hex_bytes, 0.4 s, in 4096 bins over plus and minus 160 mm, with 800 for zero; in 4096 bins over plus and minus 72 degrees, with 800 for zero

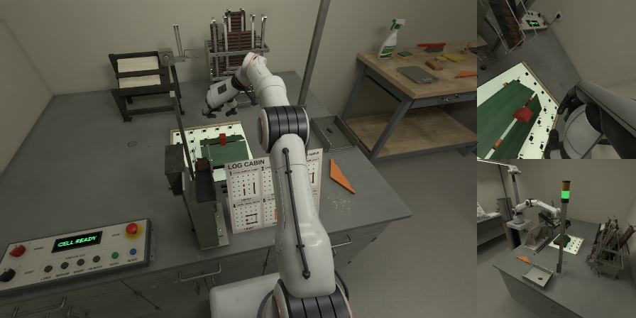R -80 616 840, -3 93 36, -98 3 -18, 23, tips 23 35 155, 24 97 157, 9 62 105, -14 57 93, -30 56 85. Base. Head -12 47. Camera 1642, 0 73 68, 100 0 0

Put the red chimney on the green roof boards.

done
